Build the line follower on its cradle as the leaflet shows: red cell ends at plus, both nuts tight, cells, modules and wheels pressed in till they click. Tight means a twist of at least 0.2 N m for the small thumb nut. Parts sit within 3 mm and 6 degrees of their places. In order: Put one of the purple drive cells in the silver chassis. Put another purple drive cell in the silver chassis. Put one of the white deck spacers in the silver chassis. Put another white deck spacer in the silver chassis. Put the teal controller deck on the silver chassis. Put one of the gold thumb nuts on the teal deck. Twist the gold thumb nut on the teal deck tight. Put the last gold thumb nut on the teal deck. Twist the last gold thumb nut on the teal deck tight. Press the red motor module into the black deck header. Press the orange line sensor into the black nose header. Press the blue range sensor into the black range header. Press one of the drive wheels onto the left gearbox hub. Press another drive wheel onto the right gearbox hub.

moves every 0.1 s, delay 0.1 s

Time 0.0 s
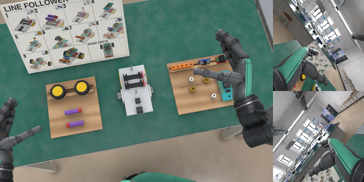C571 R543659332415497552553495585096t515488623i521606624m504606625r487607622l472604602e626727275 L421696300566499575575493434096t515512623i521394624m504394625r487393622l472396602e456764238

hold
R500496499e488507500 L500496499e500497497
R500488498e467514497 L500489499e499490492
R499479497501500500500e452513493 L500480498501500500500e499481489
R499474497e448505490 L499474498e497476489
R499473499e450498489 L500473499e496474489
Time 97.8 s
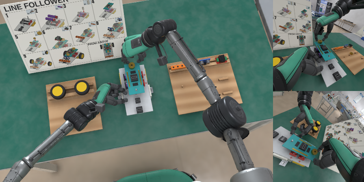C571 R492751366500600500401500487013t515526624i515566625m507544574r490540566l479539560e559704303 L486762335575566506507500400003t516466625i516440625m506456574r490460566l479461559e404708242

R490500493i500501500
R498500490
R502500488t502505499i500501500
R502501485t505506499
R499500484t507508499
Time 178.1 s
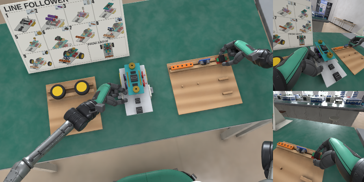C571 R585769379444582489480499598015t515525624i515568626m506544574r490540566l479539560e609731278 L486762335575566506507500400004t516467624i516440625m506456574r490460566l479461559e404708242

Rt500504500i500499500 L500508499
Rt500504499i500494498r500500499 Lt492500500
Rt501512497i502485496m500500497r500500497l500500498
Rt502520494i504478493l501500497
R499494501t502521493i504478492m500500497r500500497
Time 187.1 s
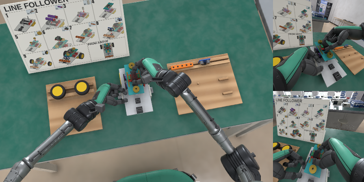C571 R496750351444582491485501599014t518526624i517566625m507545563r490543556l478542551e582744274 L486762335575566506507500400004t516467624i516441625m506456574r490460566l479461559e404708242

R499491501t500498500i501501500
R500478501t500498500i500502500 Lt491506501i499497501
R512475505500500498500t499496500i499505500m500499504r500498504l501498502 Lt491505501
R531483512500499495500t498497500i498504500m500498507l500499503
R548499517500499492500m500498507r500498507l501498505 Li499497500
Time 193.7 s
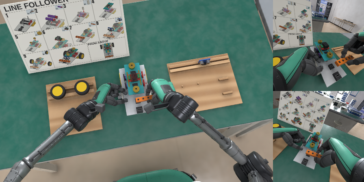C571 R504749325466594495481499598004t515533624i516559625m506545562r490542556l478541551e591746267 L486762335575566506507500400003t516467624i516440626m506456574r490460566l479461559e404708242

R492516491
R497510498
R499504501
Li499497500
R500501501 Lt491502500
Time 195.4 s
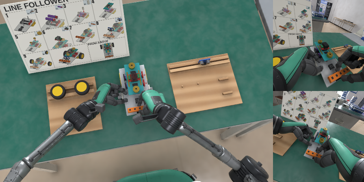C571 R502756323467594492483502599004t515533624i516559625m506545562r490542556l478541551e590748265 L486761335575566506507500400004t516467625i515440626m506456574r490460566l479461559e404708242

R500504501
R500504501
R500503501
hold
R500502501
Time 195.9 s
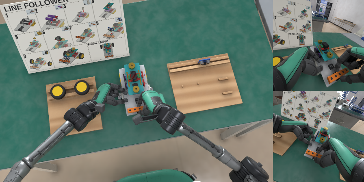C571 R502757323466594493483501599004t515533624i516559625m506545562r490543556l478541551e591748264 L486762335575566506507500400004t516467625i515439626m506456574r490460566l479461559e404708242

hold
Rt502513496r499501499 Li499499500
hold
R500502501t502515495i502486495m500500501r500501500
R500504501t503523491i504478491 Lt492503500
R500507501t504527489i505474488
R500509501t504528489
R500509501
R500510501 L500509500
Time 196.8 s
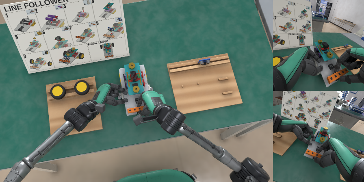C571 R502758323466594493483501599003t516533624i516558625m506545563r490543556l478541551e591748264 L487761335575566506507501400004t515467624i515439625m506456574r490460566l479461559e404708242

R500510501 Li499500500
R500511501
hold
R500511501
Rt502527489i505474488m500500499
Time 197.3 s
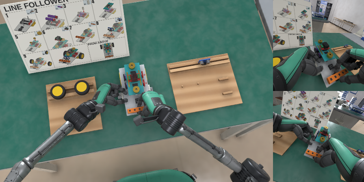C571 R502758323466594494483500599003t516533624i516557625m506545563r490543556l478541551e591748263 L487761335575566506507501400004t515467625i516440625m506456574r490460566l479461559e404708242

hold
Lt493502500
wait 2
R500507501t501516495i503485494
R500504501t500501500i500498500
R500502502t500499500i500501500
R500498501t500499500i499501500
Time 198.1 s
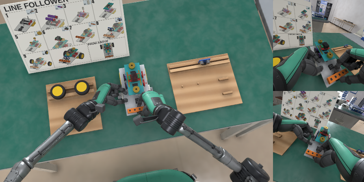C571 R502758323466594493483501599005t516531624i516559626m506545562r490543556l478541551e591748264 L486762335575566506507500400004t516467625i516440625m506456574r490460566l479461559e404708242

R500486501t500498500i500501500
R503474504501498499500t500498500i500502500
R513469512505491496500t500493500i500508499m500500502r500499502l500499502
R525471521510483493500t500488500i499514500m500499507r500500504l501498505 L500508499
R535477528513477491500t499484500i499517500m500499505r500499504l500499504
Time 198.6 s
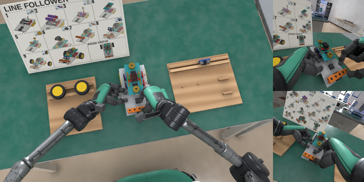C571 R509746328474596497468494595021t516521624i515571625m506544567r490543559l478540554e593744270 L486762335575566506507500400004t516467625i516440625m506456574r490460566l479461559e404708242

R538483531515475490500t499487500i499514500m500499507r500497504 L500509499t493502499
R539487531515474490500i500508500m500500506r500497504l500500502 Li500499500
R539489531515474490500t500497500m500500505 L500508499
R539494530515475490500r500500502
R539499530516475490500r500500502l500500502 L500508499t492500500
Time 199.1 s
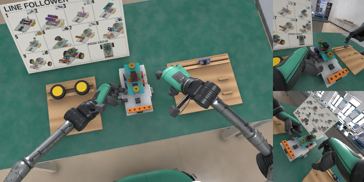C571 R527740343488598513432482571036t515511624i515582625m506544574r490540564l478540557e612732274 L486762335575566506507500400004t516468624i516440625m506456574r490460566l479461559e404708242

R539505529516474489500
R540510530515474489500
R540516530515474489500r500501501l501499501 Li499498500
R540520530515474490500
R540524530516474490500 Lt492500500i499499501
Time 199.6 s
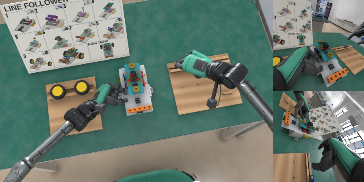C571 R547745358495593536405484528036t515511625i515582625m506544574r490540566l479539559e623723273 L486762335575566506507500400004t516467624i516439625m506456574r490460566l479461559e404708242

R540527530516475490500
R539528528515476490500
R535526525513478490500 L500509499
R526519520510483492500
R517513513507488494500 Li499498500
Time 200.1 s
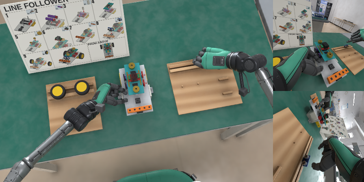C571 R565757373490583556401498486036t515511625i515582625m506544574r490540566l479539559e622722274 L486762335575566506507501400003t516467625i516440626m506456574r490460566l479461559e404708242

R509507508504493497500 L500508499
R504504504
R501502502
hold
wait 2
R500509500
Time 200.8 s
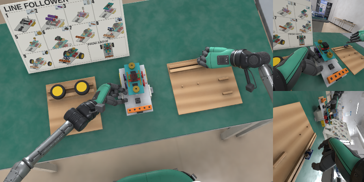C571 R567759374489581557402500482036t515511625i515582625m506544574r490540566l479539559e621723275 L486762335575566506507500400003t516466625i515440626m506456574r490460566l479461559e404708242

R500517499499499499500
R500521498
R499519499499499500500 Lt492501500
R500517500
R500513501
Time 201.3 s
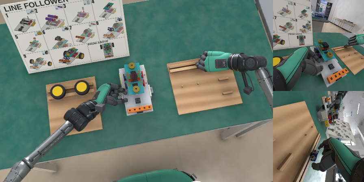C571 R567768373489582556402500480036t515511625i515582625m506544574r490540566l479539559e619725275 L486762335575566506507500400003t516466625i515439626m506456574r490460566l479461559e404708242

R500508501
Lt492502499
hold
Li499499500
hold
Rt500505500i500495500
hold
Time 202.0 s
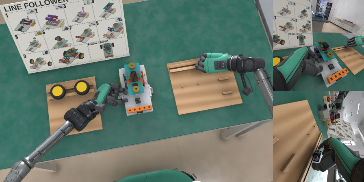C571 R567769373489582556402500480036t515511625i515582625m506544574r490540566l479539559e619726275 L486762335575566506507500400004t516467624i516440625m506456574r490460566l479461559e404708242

Ri500495500
Rt500504500i500495500
Rt500504500i500495500
Rt500504500i500495500 Lt492500500
Rt500504500i500495500
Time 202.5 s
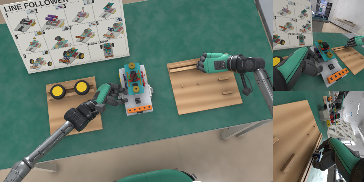C571 R567769373489582556402500480025t515518625i515573626m506544574r490540566l479539559e619726275 L486762335575566506507500400004t516467624i516440625m506456574r490460566l479461559e404708242

Rt500503499i500497499
Rt501508498i501492498m500500498r500500498l500501499
Rt501514497i502487497m500500497r500500497l501500497
R499492501t501514497i502486497m500500497l501500497
R499478500t501514498m500500497r500500497l501500497
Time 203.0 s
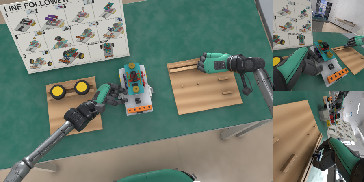C571 R567768373489582556402500480023t515520624i516571625m506544571r490540563l479539557e619725275 L486762335575566506507500400003t516466624i515439625m506456574r490460566l479461559e404708242

R490465495m500500497r500500497
R475458486m500500497l500500498
R460457477m500500497r500500497l500500498
R452460471
R447466468i501486497m500500497r499501497l500501498
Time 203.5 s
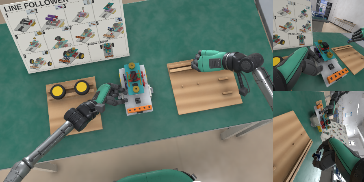C571 R553749364490582556402501481022t515520624i516571625m506544566r491540559l479539554e623722274 L486762335575566506507500400003t516466624i515439625m506456574r490460566l479461559e404708242

R444471466
R442479465
R440488463m500501498r500501499l500501499 Lt491501500
R439499462
R439508463
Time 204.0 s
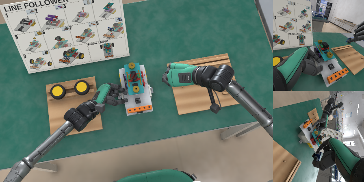C571 R521740343490582556402501481023t515520624i515571625m506545563r490541557l478541552e616725279 L486762335575566506507500400003t516466625i515439625m506456574r490460566l479461559e404708242

R442515464r500501499l500501499 Li499500500
R445518465 Lt491502499
R457519472
R474520484
R489517494
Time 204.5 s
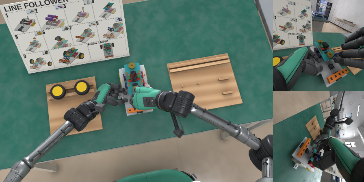C571 R500748330490582556402501481023t515520624i515571625m506545563r490542556l478542551e602734280 L486762335575566506507500400004t516467624i516440625m506456574r490460566l479461559e404708242

R497511499
R499505500
hold
hold
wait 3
R500501500501501499500 Lt491501500
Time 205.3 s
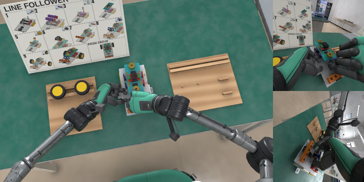C571 R500751329489582556402501481023t515520624i515571625m506545563r490542556l478542551e602735279 L487762335575566506507500400004t516467624i516440625m506456574r490460566l479461559e404708242

R499503498502502498500
R499505497503502498500
R499504499502501498500
R500503501
R500503501
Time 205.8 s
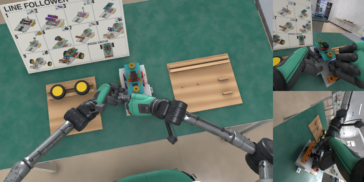C571 R499753329493581559402504483023t515520624i515571625m506545563r490542556l478542551e601736278 L486762335575566506507500400003t516466624i515440625m506456574r490460566l479461559e404708242

R500504501
R500504501
R500503501
R500503501
R500504501
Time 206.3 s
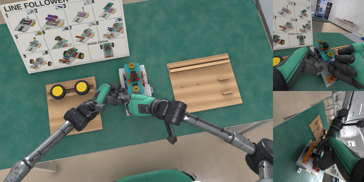C571 R499754329493581559402504483023t515520624i515571625m506545563r490542556l478542551e601736278 L486762335575566506507500400003t516466624i515440625m506456574r490460566l479461559e404708242

R500504501
R500503501
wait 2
Rt500509498i501491498r500501500
Rt500502500i500498500r500501500
Rt500499500i500501500r500499500 Lt491502500
Rt500499500i500501500r500499500 Lt492502500
Rt500498500i500502500
hold
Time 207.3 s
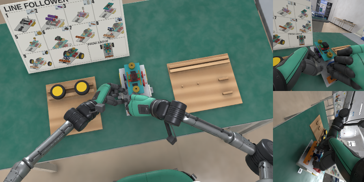C571 R500755329493581559402504483027t515517624i515574625m506545563r490542556l478542551e601736277 L486762335575566506507500400003t516466624i515440625m506456574r490460566l479461559e404708242

R500499501
R501493501i500502500m500499504r500499502l500499501 Lt492503500
R501488501m500499506r500499506l501498505
R501486501m500500506l500499504
R500489501t500501500m500500506l501498504
Rm500500505r500500502l501498503
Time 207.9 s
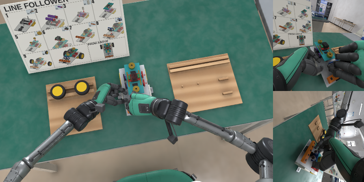C571 R500750329493581559402504483028t515517624i515576625m506544570r490541562l478540555e601735279 L486762335575566506507500400003t516467624i515440625m506456574r490460566l479461559e404708242

Rm500500504r500500502l501499503
R500500501m500500502r500500502
Rr500500502
Rt500501500i500499500r500500502l500500502
Rt500507500i500494500
Rt500512500i500488500
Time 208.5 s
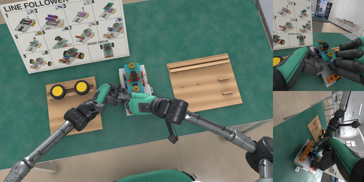C571 R500750329493581559402504483024t515519624i515574625m506544574r490541566l479539560e601735279 L486762335575566506507500400003t516467624i516440625m506456574r490460566l479461559e404708242

Rt500512500i500488500
Rt500501500i500498500
Rt501505499i501494499m500500499r500500499l500500499
Rt500502500i500496500m500500501r500499500l500501500
Rt500504500i500496500
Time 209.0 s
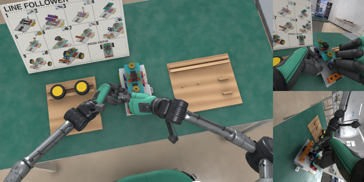C571 R500750329493581559402504483007t515531624i515562625m506544574r490540565l479539559e601735279 L486762335575566506507500400003t516467624i516440625m506456574r490460566l479461559e404708242

Rt500501500i500499500m500500501
Rt500507498i501494498m500500498r500500499l500500499
Rt500499500i500501500m499500500r499500500l500499500
R500501501t500504499i500497499m500500499l500500499
R500502501t501507498i501493498m500500497r500501498l500500497
R500503501t501512496i502488496r500500497l501500497
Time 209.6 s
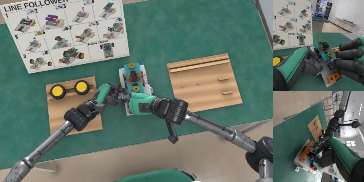C571 R500750329493581559402504483001t515535623i516558624m506544573r490540565l478539559e601735279 L486762335575566506507500400003t516467624i516440625m506456574r490460566l479461559e404708242

Rt501509497m500500497r500500497l501501497
Rt499493503i499508503m500500502r500500502l500500502
Rt499492503m500499503r500500502l500500502 Lt492503500
Rr500500502 Li500499501
R500501501i499503501m500500502r500500501l500500501
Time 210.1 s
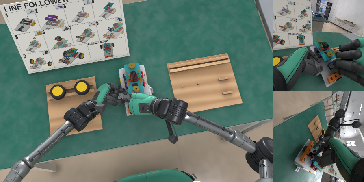C571 R500751329493581559402504483001t515534624i516558625m506543573r490540565l478539558e601735279 L486762335575566506507500400003t516467624i516440625m506456574r490460566l479461559e404708242

R500504501i499503501r500500501l500500501
R500507501i499504501 Li499498500
R500508501
R500509501i499505501
R500510501 Lt492504500
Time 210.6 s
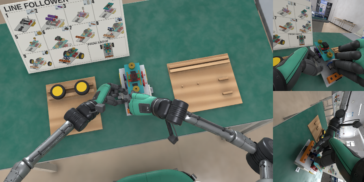C571 R500751329492580559402503483003t515533624i516558625m506543574r490540566l478539559e601735278 L487762335575566506507500400003t516466624i515440626m506456574r490460566l479461559e404708242

R500511501i499506501 L499509500i499499500
R500511502
Ri499507501
R500511501i499508502
R500512501
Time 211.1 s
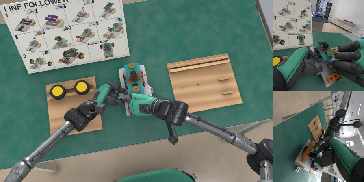C571 R500752329492579560401503483003t515532624i516558624m506543575r490540566l478539559e602735278 L487762335575566506507501400003t516466624i515440626m506456574r490460566l479461559e404708242

Ri498509502
Li499499499
Ri498510503
Ri498511503
Rt501499500i498513503 Lt492508500i499496500
R500508501t501493500i498521502 L500506500t492515500i499490500
R500503501t500492500i498524501 L500503500t492523500i499482500
R499491502498501499500i498525501 L494493498t492530500i499476500
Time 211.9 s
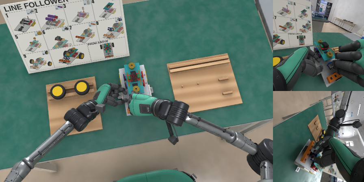C571 R501752329493580560401503483010t515527625i516562624m506543575r490540566l478539559e602735278 L487762335574567505507500400014t515473624i515432624m506456574r490460566l479461559e404708242

R498477501497501500500i498524501 L486480497500501502500t493534498i500472499
R506470502493507501500i500504500 L473473500502502510500t495532495i500468497
R516475500486514503500i501490500 L463477502503505521500t504507500i501484499
R524484501481520504500i501487500 L457486504504507529500t506493502i500502501
R526490501479521504500i501491500 L456493505504507532500t506488503i500510503
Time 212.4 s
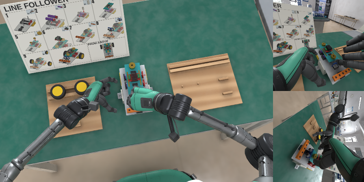C571 R506741329498589545400498500019t515524624i515574626m506543574r490540566l478539559e601733281 L472753335556583504501504400061t512505623i515401624m506456574r490460566l479461559e399699238

R526494502478522504500 L456498506505507533500t503493501
R526497502478522504500 L456501506505507534500t501497500i500504501e498486502
R525499502479522504500 L456504505504508534500
R524500501480520504500 L457506505504507533500
R520501501484516503500 L457510505504507533500
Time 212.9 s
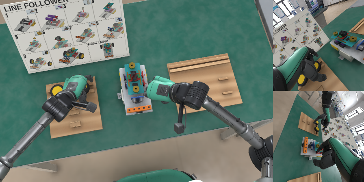C571 R519740328501600509407498537017t515524625i515570626m506543574r490540566l478539559e604733279 L447754337502600507485507401049t515497624i515409626m506456574r490460566l479461559e398694238

R514500501489511502500 L457512505505507533500
R507500501494506501500 L458514504504507532500
R503500500 L460515503504507530500
L468512503503506525500
L478509502503504518500
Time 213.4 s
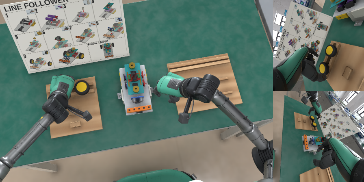C571 R523740328500600498412500547017t515524625i515570626m506543574r490540566l478539559e605734278 L425760339453587515471501404049t515497624i515409626m506456574r490460566l479461559e399695238

L488504502502502510500
L494503500501501505500
L498501500
hold
hold
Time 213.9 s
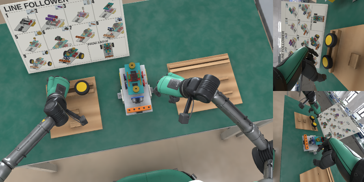C571 R523740328500600499412500547017t515524625i515570626m506543574r490540566l478539559e605734278 L421761340445582518469500405049t515497624i515409626m506456574r490460566l479461559e399696238

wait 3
R500499499
hold
hold
R500500500
hold
L501500500
L503506501
L505516502e504503508
L504521502500501500500
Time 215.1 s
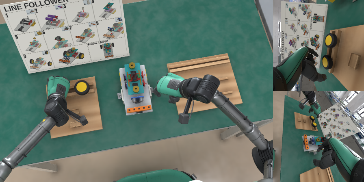C571 R523740328500600499412500547017t515524625i515570626m506543574r490540566l478539559e605733278 L422764340445582518469500405049t515497624i515409626m506456574r490460566l479461559e400696239

L502518502500501500500
L501512500
hold
hold
hold
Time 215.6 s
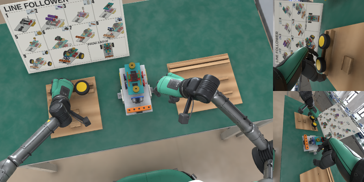C571 R523740328500600499412500547017t515524625i515570626m506543574r490540566l478539559e605733278 L423769341445582518468500405049t515497624i515409626m506456574r490460566l479461559e400698241

Lt500496500i500503500
Lt500494500i500504500
Li500504500
Lt500495500i500504500
Lt500495500i500504500
Li500504500
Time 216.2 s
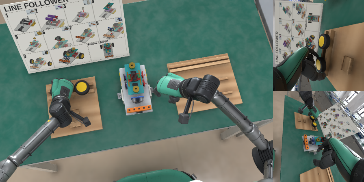C571 R523740328500600499412500547017t515524625i515570626m506543574r490540566l478539559e605733278 L423769341445582518468500405039t515490624i515415626m506456574r490460566l479461559e400698241

Lt500496500i500504500
Lt500497500i500505500
Lt500497500i500505500
Lt500499500i500502500
Lt501492499i501508499m500500498r500500499l500500499
Lt501485498i501515498m500500497r500500497l500500497
L500496500t501481497i502518497m500500497l501500497
L500482500m500500497r500500497
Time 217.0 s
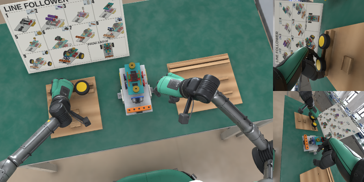C571 R523740328500600499412500547017t515524625i515570626m506543574r490540566l478539559e605733278 L423769341445582518468500405032t515485624i515421625m506456571r490460563l479461557e400698241

L503468501500499497500t501480497i502520497m500500497r500500497l501499498
L511461504499497489500m500500497l500500498
L518465506498495479500m500500497r500500497l500500498
L523475508498493472500m500500497l500500498
L525486508497491469500m500500497r500499497l500499498
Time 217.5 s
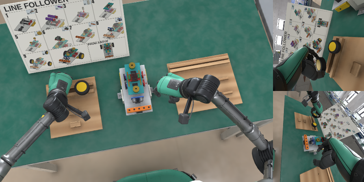C571 R523740328500600499412500547017t515524625i515570626m506543574r490540566l478539559e605733278 L430754343466593514475506403031t515485624i515421625m506456566r490460559l479460554e399693240

L527493508497491467500
L528497508498491467500m500499498l500499498e502502504
L528502507498491467500m500499498r499499499
L527506507498492467500
L526511507498492467500
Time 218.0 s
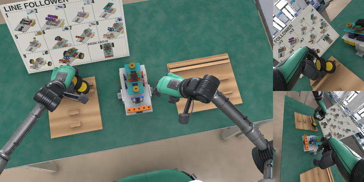C571 R523740328500600499412500547017t515524625i515570626m506543574r490540566l478539559e605733278 L446754347521597509495510401032t515485624i515421625m506455563r490459557l478459551e400695241

L527516507498491467500r500499499l500499499
L528521507498491467500
L528524506498492468500
L527524506498492469500
L525523506498492473500
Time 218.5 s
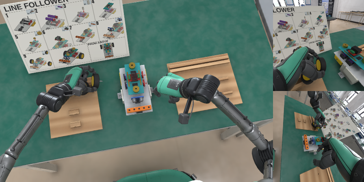C571 R523740328500600499412500547017t515524625i515570626m506543574r490540566l478539559e605733278 L460762350565575512512505401032t515485624i515421625m506455563r490458556l478458551e405708243

L522516505499494481500
L519508504500497490500
L513503502500499496500
L506501501
L502500500500500499500
